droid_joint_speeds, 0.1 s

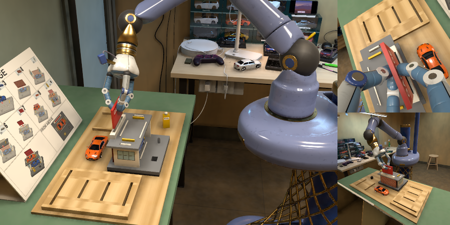R joints 56 51 61 93 -9 48 73, 592 4 167, 21 56 -80, 29 -82 -50, 2, tips 0 -7 146, 11 7 147, -6 2 146. Torso joints 539. Base. Camera 610 977 684, -14 -86 -49, -99 16 0

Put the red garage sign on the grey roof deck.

[0.08, 0.02, -0.01, 0.20, -0.01, -0.31, -0.05, 1.00, 0.000, 0.000, 0.000, 0.000, 0.000, 0.000, 0.000, 0.000, 0.000, 0.000, 0.000, 0.000, 0.00]
